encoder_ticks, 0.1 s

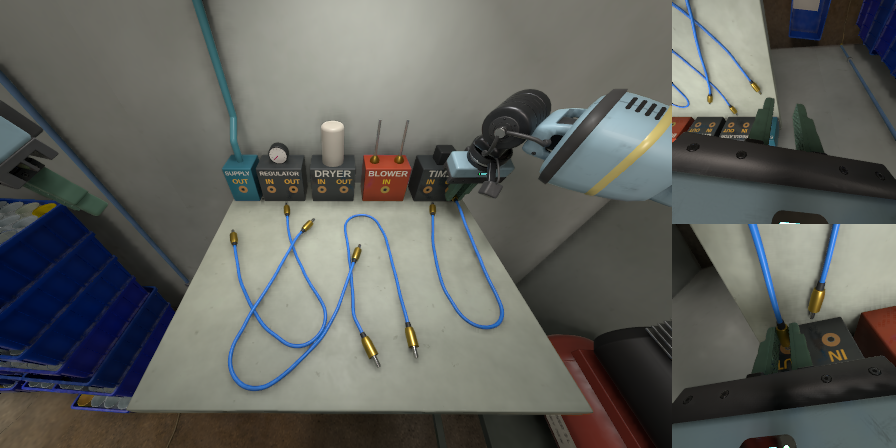R joints 126 44 -92 85 -98 79 -139, 648 -288 46, 30 -1 -96, 0 100 -1, 14. L joints 152 72 -90 121 -76 95 -146, 440 328 197, 29 -9 -95, 30 95 0, 25. Torso joints 341. Base. Head 0 45. Camera 216 0 383, 70 0 -71, 0 -100 0
3485,2551,1004,3010,929,2948,469,14,3779,2866,1029,3424,1185,3134,382,25,341,0,0,2048,2048,2565

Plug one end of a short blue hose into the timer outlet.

3484,2548,1004,3004,926,2945,468,0,3778,2865,1028,3422,1184,3133,382,25,341,0,0,2048,2048,2565
